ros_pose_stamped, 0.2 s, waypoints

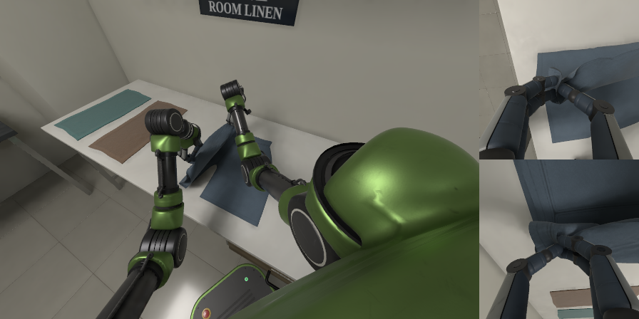R 725 -442 917, 16 8 -98, -45 89 0, 0, tips 0 -3 140, 12 6 144, -12 9 144. L 573 -143 978, 15 8 -99, 26 -96 -3, 0, tips 0 7 141, 12 -9 144, -12 -9 144. Base. Head -35 50. Camera 99 -46 1490, 52 -37 -77, -57 -82 0
right_pose: {position: {x: 0.7250, y: -0.4421, z: 0.9173}, orientation: {x: -0.229, y: 0.969, z: 0.019, w: 0.086}}
right_gripper: {position: 0.0000}
right_thumb: {thumb_x: 0.0000, thumb_y: -0.0030, thumb_z: 0.1401}
right_index: {index_x: 0.0115, index_y: 0.0064, index_z: 0.1435}
right_middle: {middle_x: -0.0115, middle_y: 0.0088, middle_z: 0.1444}
left_pose: {position: {x: 0.5734, y: -0.1434, z: 0.9785}, orientation: {x: -0.988, y: -0.130, z: -0.081, w: 0.028}}
left_gripper: {position: 0.0000}
left_thumb: {thumb_x: 0.0000, thumb_y: 0.0071, thumb_z: 0.1413}
left_index: {index_x: 0.0115, index_y: -0.0093, index_z: 0.1444}
left_middle: {middle_x: -0.0115, middle_y: -0.0088, middle_z: 0.1445}
base: {forward: 0.0000, left: 0.0000, turn_left: 0.000}
head: {pan: -0.610, tilt: 0.872}

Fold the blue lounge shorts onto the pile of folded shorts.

right_pose: {position: {x: 0.7256, y: -0.4423, z: 0.9170}, orientation: {x: -0.229, y: 0.969, z: 0.019, w: 0.086}}
right_thumb: {thumb_x: 0.0000, thumb_y: 0.0145, thumb_z: 0.1298}
right_index: {index_x: 0.0115, index_y: -0.0095, index_z: 0.1353}
right_middle: {middle_x: -0.0115, middle_y: -0.0099, middle_z: 0.1353}
left_pose: {position: {x: 0.5740, y: -0.1429, z: 0.9788}, orientation: {x: -0.988, y: -0.130, z: -0.081, w: 0.028}}
left_gripper: {position: 0.0006}
left_thumb: {thumb_x: 0.0000, thumb_y: -0.0130, thumb_z: 0.1299}
left_index: {index_x: 0.0115, index_y: 0.0095, index_z: 0.1353}
left_middle: {middle_x: -0.0115, middle_y: 0.0088, middle_z: 0.1360}
base: {forward: -0.0514, left: -0.0253, turn_left: 0.000}
